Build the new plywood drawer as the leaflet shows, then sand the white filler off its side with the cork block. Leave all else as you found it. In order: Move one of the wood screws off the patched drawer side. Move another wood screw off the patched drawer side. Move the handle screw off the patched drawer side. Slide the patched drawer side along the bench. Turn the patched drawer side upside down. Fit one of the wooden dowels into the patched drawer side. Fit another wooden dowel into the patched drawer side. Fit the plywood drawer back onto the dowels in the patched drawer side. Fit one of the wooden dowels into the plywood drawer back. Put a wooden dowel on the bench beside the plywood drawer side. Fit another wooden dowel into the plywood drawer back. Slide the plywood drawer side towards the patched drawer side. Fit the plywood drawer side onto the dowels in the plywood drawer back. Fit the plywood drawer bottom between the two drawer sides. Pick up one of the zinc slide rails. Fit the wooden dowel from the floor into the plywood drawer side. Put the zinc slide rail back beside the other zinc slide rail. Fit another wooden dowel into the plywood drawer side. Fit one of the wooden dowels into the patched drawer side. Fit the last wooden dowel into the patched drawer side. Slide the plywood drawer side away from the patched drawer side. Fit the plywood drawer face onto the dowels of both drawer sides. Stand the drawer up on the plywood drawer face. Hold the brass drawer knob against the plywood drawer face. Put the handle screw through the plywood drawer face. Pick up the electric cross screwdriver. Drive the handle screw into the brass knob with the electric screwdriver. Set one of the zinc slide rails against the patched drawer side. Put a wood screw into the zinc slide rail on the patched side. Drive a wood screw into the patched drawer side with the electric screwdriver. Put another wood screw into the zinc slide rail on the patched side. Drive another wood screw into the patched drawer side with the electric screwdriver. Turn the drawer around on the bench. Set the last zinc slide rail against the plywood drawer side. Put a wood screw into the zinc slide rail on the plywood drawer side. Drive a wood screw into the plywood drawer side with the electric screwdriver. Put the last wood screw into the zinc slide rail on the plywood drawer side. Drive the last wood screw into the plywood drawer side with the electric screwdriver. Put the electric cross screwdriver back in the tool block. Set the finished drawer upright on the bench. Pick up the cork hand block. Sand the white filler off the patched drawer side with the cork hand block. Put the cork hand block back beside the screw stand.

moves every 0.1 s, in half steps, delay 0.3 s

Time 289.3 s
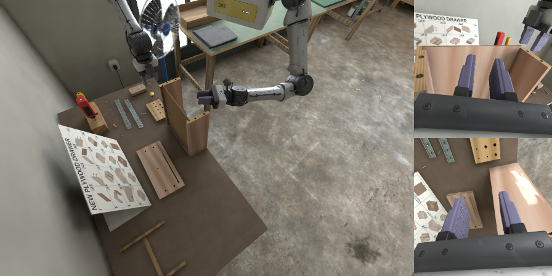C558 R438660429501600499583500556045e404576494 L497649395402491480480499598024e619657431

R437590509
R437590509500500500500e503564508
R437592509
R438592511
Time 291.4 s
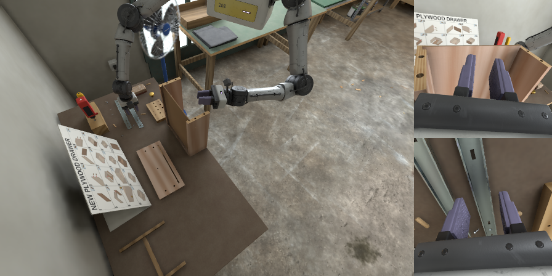C558 R399725435500600500583500556045e414621491 L497649395402491480480499598024e619657431

hold
R500500500500500500460
R500500500500500500460
R500500500500500500460
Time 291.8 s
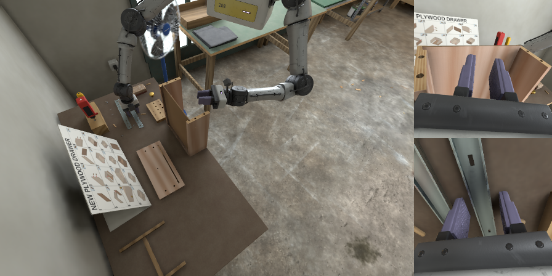C558 R399728435500600500583500556045e416624491 L497649395402491480480499598024e619657431

R500500500
R500500500500500500460
R500500500500500500467
hold
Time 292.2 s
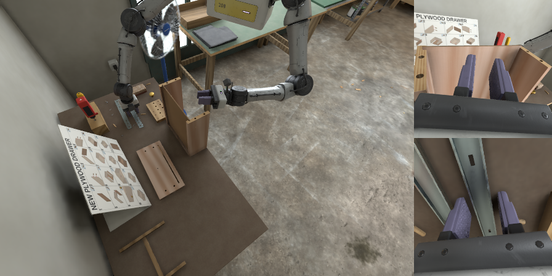C558 R399728435500600500583500556037e416624491 L497649396402491480480499598024e619657431

hold
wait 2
R500486500 L498500511489508498511
R503470500 L498500524476518495500
R514450505496494495500 L497502540464528494500
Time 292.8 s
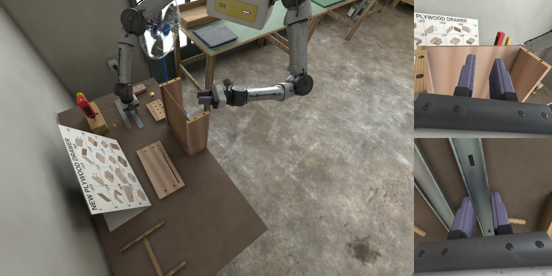C558 R399728435500600500583500556025e416624491 L497649396402491480480499598024e619657431

R534436510491488487500 L499502546454536494500
R556428516483480480500 L498504551448538493500
R574426520477474472500e453448572 L499504553447538492500
R584426523475472469500 L501504552447540492500
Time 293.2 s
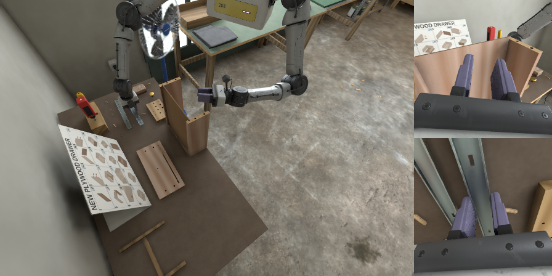C558 R401721436503600498581499558025e412619493 L496650402400493497496520598033e617661436

R585426522475472469500 L502506550448540491500
R585426524475470469500 L502506550448540491500
R585424524475470469500 L502508550448540491500
R586424526475472469500 L501508549448540491500
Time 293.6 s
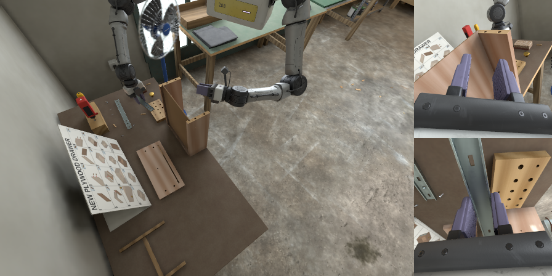C558 R417705440523596484569496572025e402608508 L496651413404503527524555580035e615660435

R585424524476472471500e489484550 L503508548448540491500
R583424526479476475500 L504508546447540492500
R582426524484482482500 L503508545448540493500
R584438523492490489500 L503508545450540492500
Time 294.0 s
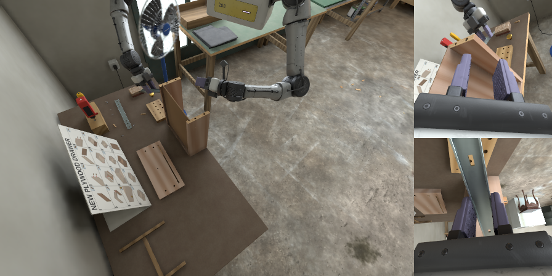C558 R435689446547585475551497586025e398605522 L497652424416525549547577543035e613655427

R585454514 L504508542451538491500
R592490500 L504506532458530494500
R594520486 L502504523469522495500
R581530482e513522436 L504502512485512496500
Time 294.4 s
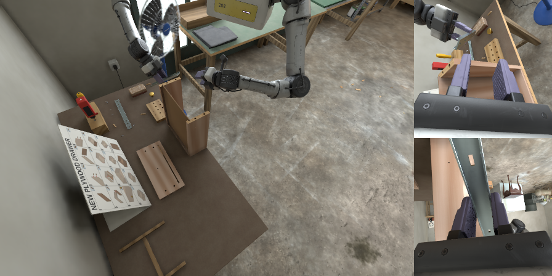C558 R452675451558577473542500591025e396601529 L498654433434550557558582496035e608649419

R558522487e513514446
R528512494 L500500500500500500500e501494494
L498500501
R500498500
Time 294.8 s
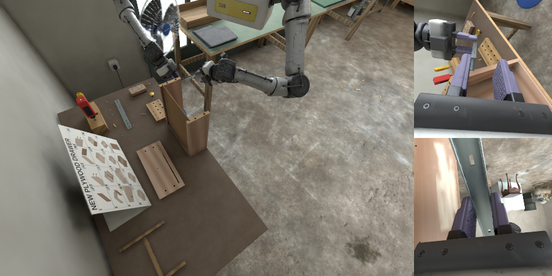C558 R470678448559576473541500591025e398604519 L498655438444562554558577473035e604645414

hold
hold
L492506499
L483512500
L474518502
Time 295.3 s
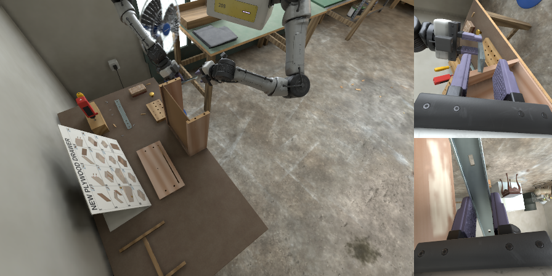C558 R472679448559576473541500591025e399605515 L498655438443562554558577473035e604644414

L472522506
L474522509
R500500500 L479520515
L481522519
